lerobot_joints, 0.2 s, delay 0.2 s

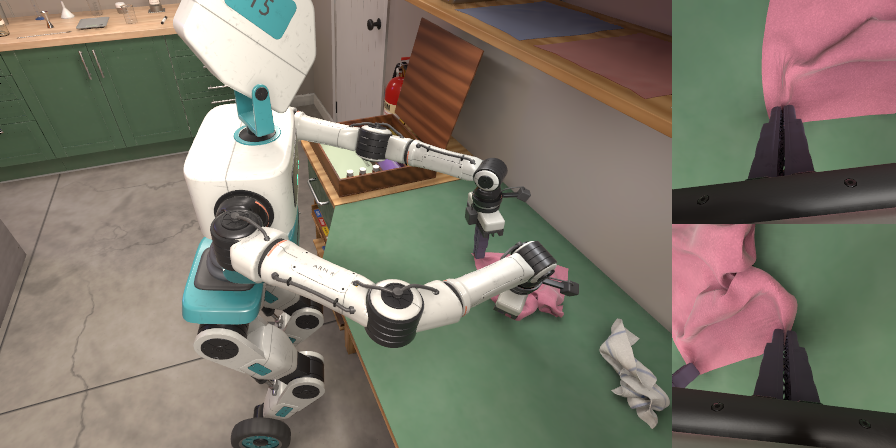R joints 87 36 -91 62 -77 71 -122, 625 -208 26, 14 32 -94, -54 -77 -34, 3. L joints 84 -16 -71 22 65 -87 39, 625 -25 25, 12 0 -99, 4 -100 1, 3. Torso joints 278. Base. Camera 215 -790 812, 2 75 -66, 100 -4 -1
{"right_j1.pos": 86.9, "right_j2.pos": 35.7, "right_j3.pos": -90.9, "right_j4.pos": 62.2, "right_j5.pos": -77.3, "right_j6.pos": 71.3, "right_j7.pos": -122.0, "right_grip.pos": 2, "left_j1.pos": 83.9, "left_j2.pos": -15.9, "left_j3.pos": -71.0, "left_j4.pos": 21.9, "left_j5.pos": 64.6, "left_j6.pos": -86.6, "left_j7.pos": 38.8, "left_grip.pos": 2, "t1.pos": 278.5, "forward.pos": 0.0, "left.pos": 0.0, "turn_left.pos": 0.0}

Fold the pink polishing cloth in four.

{"right_j1.pos": 89.1, "right_j2.pos": 37.9, "right_j3.pos": -91.0, "right_j4.pos": 68.6, "right_j5.pos": -78.8, "right_j6.pos": 72.6, "right_j7.pos": -122.4, "right_grip.pos": 4, "left_j1.pos": 81.2, "left_j2.pos": -4.8, "left_j3.pos": -69.3, "left_j4.pos": 44.7, "left_j5.pos": 65.1, "left_j6.pos": -90.7, "left_j7.pos": 48.4, "left_grip.pos": 4, "t1.pos": 278.6, "forward.pos": -0.1, "left.pos": 0.0, "turn_left.pos": 0.0}
